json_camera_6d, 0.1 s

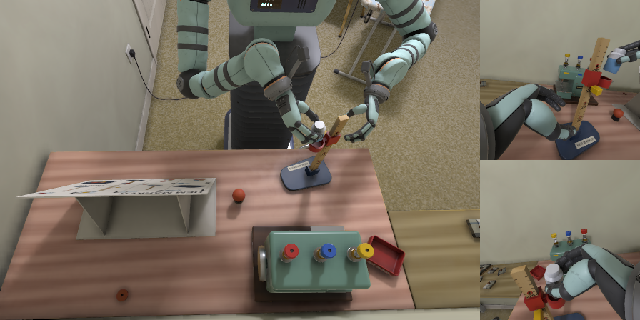R 176 -68 594, 81 41 42, -22 87 -43, 25, tips 13 17 104, 21 55 105, 6 55 105. L 292 -85 723, -79 49 38, -28 -83 49, 38, tips 13 -14 105, 20 -65 105, 5 -65 106. Base. Camera 757, 1 -46 -89
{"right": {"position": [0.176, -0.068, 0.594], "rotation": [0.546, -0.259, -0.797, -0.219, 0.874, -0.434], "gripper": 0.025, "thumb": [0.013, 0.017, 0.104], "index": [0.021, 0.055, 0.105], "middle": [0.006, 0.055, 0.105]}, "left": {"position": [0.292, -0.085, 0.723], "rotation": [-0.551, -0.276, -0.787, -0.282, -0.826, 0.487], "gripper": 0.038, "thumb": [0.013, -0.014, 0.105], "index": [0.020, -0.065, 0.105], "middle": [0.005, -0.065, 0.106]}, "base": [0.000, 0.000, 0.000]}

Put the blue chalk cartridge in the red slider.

{"right": {"position": [0.185, -0.062, 0.600], "rotation": [0.549, -0.257, -0.795, -0.207, 0.880, -0.427], "gripper": 0.010, "thumb": [0.015, 0.038, 0.098], "index": [0.019, 0.046, 0.103], "middle": [0.005, 0.045, 0.102]}, "left": {"position": [0.291, -0.085, 0.722], "rotation": [-0.552, -0.276, -0.787, -0.282, -0.826, 0.488], "gripper": 0.038, "thumb": [0.013, -0.014, 0.105], "index": [0.020, -0.065, 0.105], "middle": [0.005, -0.065, 0.105]}, "base": [0.000, 0.000, 0.000]}
